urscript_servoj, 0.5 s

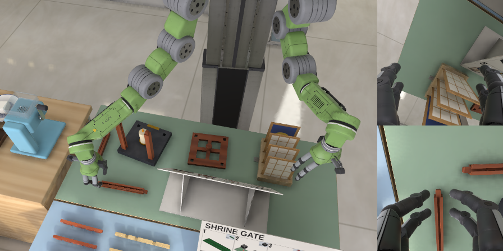R joints 41 16 33 32 150 97 -65, 448 -517 840, -2 2 -100, -100 10 2, 32, tips 18 -24 147, 18 24 147, -18 24 146, -18 -24 146. L joints 15 -34 82 60 128 138 -139, 429 291 1011, 0 0 -100, 32 -95 0, 126, tips 18 74 147, 18 -74 147, -18 -74 147, -18 74 147. Torso joints 841. Base. Camera 1034 -101 2031, -59 -5 -80, -9 100 0
servoj([0.7178, 0.2754, 0.5730, 0.5503, 2.6256, 1.7012, -1.1386]) # right
rq_move(191) # right
set_thumb([0.018, -0.024, 0.147]) # right
set_index([0.018, 0.024, 0.147]) # right
set_middle([-0.018, 0.024, 0.146]) # right
set_ring([-0.018, -0.024, 0.146]) # right
servoj([0.2688, -0.5895, 1.4363, 1.0409, 2.2311, 2.4062, -2.4281]) # left
rq_move(0) # left
set_thumb([0.018, 0.074, 0.147]) # left
set_index([0.018, -0.074, 0.147]) # left
set_middle([-0.018, -0.074, 0.147]) # left
set_ring([-0.018, 0.074, 0.147]) # left
set_torso([0.841])
set_base([0.000, 0.000, 0.0000])

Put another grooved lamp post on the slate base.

servoj([0.7143, 0.3152, 0.5158, 0.5184, 2.6658, 1.6142, -1.1043]) # right
rq_move(192) # right
set_index([0.018, 0.024, 0.146]) # right
set_middle([-0.018, 0.024, 0.147]) # right
servoj([0.2682, -0.5882, 1.4345, 1.0403, 2.2313, 2.4051, -2.4268]) # left
set_base([0.000, 0.000, 0.0002])
